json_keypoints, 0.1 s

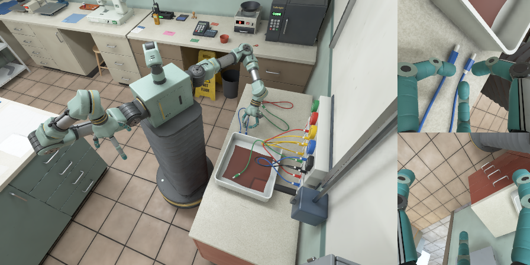R 218 -344 441, 0 0 -100, 57 82 0, 142, tips 0 -82 147, 71 41 147, -71 41 147. L 337 355 60, 15 -54 -83, 11 -82 56, 26, tips 0 21 133, 18 -11 133, -18 -11 132. Base. Camera 852 -349 1132, -51 33 -79, 63 77 -8
{"right": {"points": [217.7, -344.2, 560.8, 171.5, -410.4, 440.6, 264.2, -277.4, 441.1], "thumb": [0.0, -81.8, 146.7], "index": [70.7, 40.8, 146.7], "middle": [-70.7, 40.8, 146.7]}, "left": {"points": [318.6, 420.7, 159.1, 339.3, 336.6, 73.0, 334.4, 374.3, 47.2], "thumb": [0.0, 20.9, 132.8], "index": [17.6, -10.9, 132.5], "middle": [-18.4, -10.8, 132.3]}, "base": [0.0, 0.0, 0.000]}

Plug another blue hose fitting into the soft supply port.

{"right": {"points": [217.3, -344.3, 560.8, 171.2, -410.5, 440.6, 263.9, -277.6, 441.1]}, "left": {"points": [320.0, 421.6, 139.6, 340.7, 337.0, 54.0, 331.9, 373.3, 28.1], "thumb": [0.0, 21.0, 132.3], "index": [18.0, -10.6, 133.0], "middle": [-18.1, -10.8, 132.1]}, "base": [0.0, 0.1, 0.000]}
